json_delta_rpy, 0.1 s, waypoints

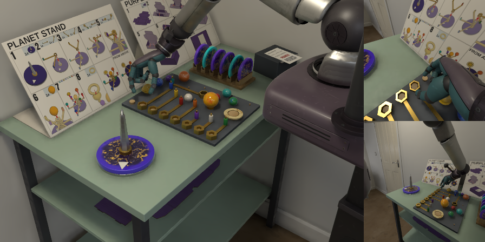R 661 81 63, -32 39 -87, 77 64 0, 25, tips 15 19 125, 15 75 125, 6 43 75, -10 40 66, -21 40 60. Base. Camera -308 833 764, 60 -57 -56, -69 -72 0

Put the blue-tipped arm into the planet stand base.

{"arm": {"position": {"x": -5.2, "y": 8.7, "z": -19.7}, "rotation": {"roll": -0.1, "pitch": -0.1, "yaw": -0.2}, "thumb": {"thumb_x": -0.2, "thumb_y": -0.6, "thumb_z": -0.1}, "index": {"index_x": -0.2, "index_y": 0.2, "index_z": 0.0}, "middle": {"middle_x": 0.1, "middle_y": -0.3, "middle_z": 0.3}, "ring": {"ring_x": 0.0, "ring_y": -0.1, "ring_z": 0.0}, "little": {"little_x": 0.7, "little_y": -0.9, "little_z": 0.1}}, "base": {"forward": 0.1, "left": 0.9, "turn_left": 0.0}}
